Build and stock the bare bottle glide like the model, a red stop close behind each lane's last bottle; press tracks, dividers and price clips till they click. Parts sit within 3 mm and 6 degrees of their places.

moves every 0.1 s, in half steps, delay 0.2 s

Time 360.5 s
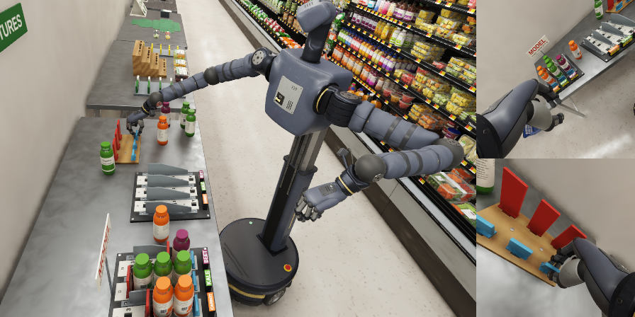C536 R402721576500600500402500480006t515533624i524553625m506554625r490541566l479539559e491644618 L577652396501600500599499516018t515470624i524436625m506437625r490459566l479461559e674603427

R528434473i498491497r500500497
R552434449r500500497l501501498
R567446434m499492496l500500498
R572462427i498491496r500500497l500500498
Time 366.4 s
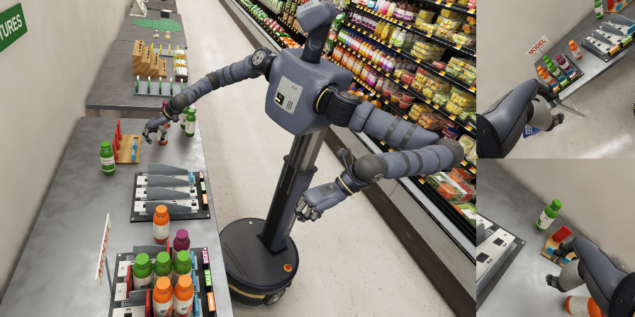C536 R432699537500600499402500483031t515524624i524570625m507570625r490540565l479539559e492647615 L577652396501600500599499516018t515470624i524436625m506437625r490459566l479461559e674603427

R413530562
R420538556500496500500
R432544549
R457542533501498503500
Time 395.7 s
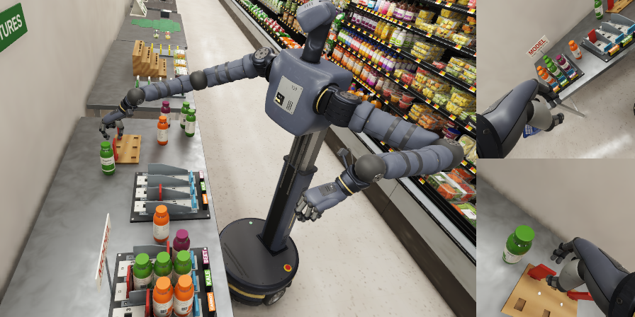C536 R391698530500600500402500481032t515523625i524570626m507570625r490540566l478539559e476641587 L577652396501600500599499516018t515470624i524436625m506437625r490459566l479461559e674603427

R500522500500498500500t500506500i500494500m500496501
R500542500
R500544500t500506500i500493500m500495500
R498530499t500505500i500493500m500494500
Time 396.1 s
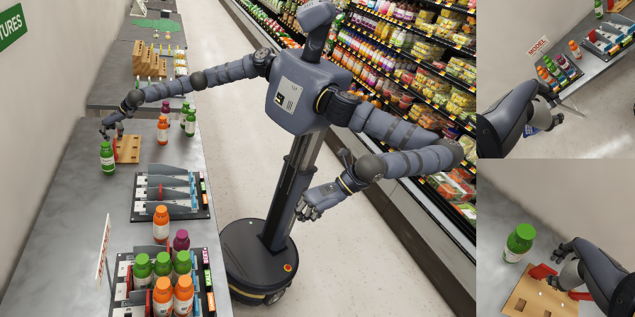C536 R391702530500600500402500480024t515527625i524566626m507567626r490540566l478539559e477642585 L577652396501600500599499516018t515470624i524436625m506437625r490459566l479461559e674603427

R500516500502500501500t500504500i500494500m500494500
Rt500505500i500493500m500494500
Rt500505500i500493500m500494500
Rt500505500i500493500m500494500
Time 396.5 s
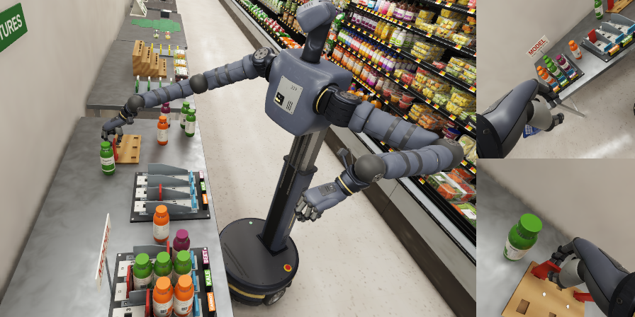C536 R391706530500600500402500480011t515533625i524558626m507560626r490540566l478539559e477644584 L577652396501600500599499516018t515470624i524436625m506437625r490459566l479461559e674603427

Rt500505499i500494499m500494499
Rt500503499i499496499m499498499
Rt501510497i499495498m499497498r500500499l500500499
Rt502516495i498493497m499494497r500500497l501500497
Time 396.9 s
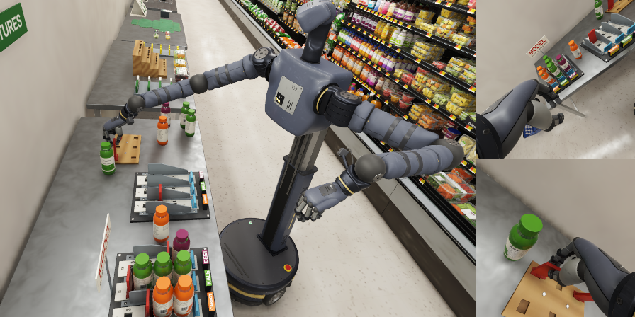C536 R391706530500600500402500480005t515534625i524553626m507555626r490540566l478539559e477644584 L577652396501600500599499516018t515470624i524436625m506437625r490459566l479461559e674603427

Rt502520493i498491496m499492496
Rr500500497
R500496500i497490496m500491496r500500497l501500498
R500472500m500491496l500500498
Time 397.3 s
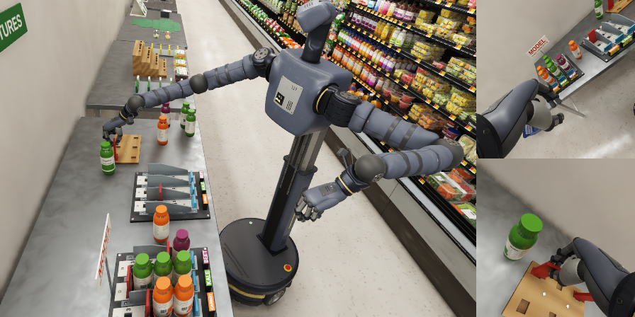C536 R391706530500600500402500480003t514536624i524553626m506555626r490540563l479539557e477644584 L577652396501600500599499516018t515470624i524436625m506437625r490459566l479461559e674603427

R500442500r500500497l500500498
R504414500r500500497l500500498
R511398496
R525394489t503518493r500501498l500501498e489464530
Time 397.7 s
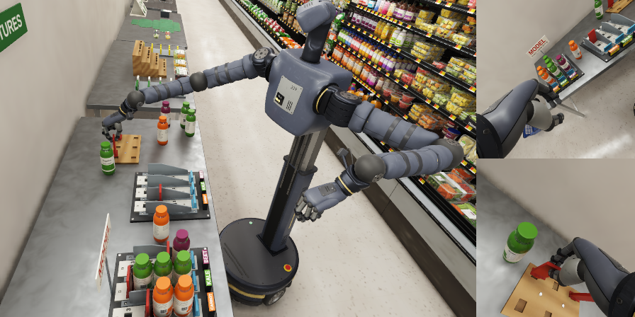C536 R391696530500600500402500480003t514536624i524553626m507555626r491540559l479539554e476641587 L577652396501600500599499516018t515470624i524436625m506437625r490459566l479461559e674603427

R545406478500502500500
R566438461
R580470444i498489496r499501499l500501499
R579492426
